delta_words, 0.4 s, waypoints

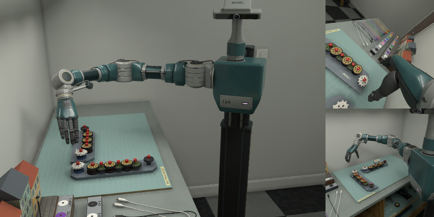R -353 520 1232, 0 100 0, 34 0 -94, 96, tips 15 -12 123, 21 105 124, 4 106 125, -13 106 122, -28 105 102. Base. Camera 702, 0 32 95, 100 1 0

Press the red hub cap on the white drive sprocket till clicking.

done
